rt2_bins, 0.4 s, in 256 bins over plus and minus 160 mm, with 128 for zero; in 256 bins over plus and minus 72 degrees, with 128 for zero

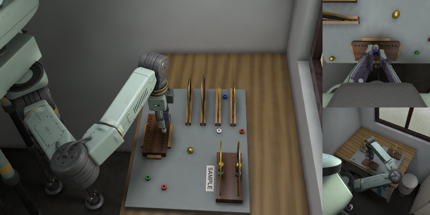R 578 170 106, 0 0 -100, 33 -94 0, 14. Base. Camera 1046 -574 1126, -36 57 -74, 90 43 -10

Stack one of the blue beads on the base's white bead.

0 128 128 127 128 128 128 237 128 128 128
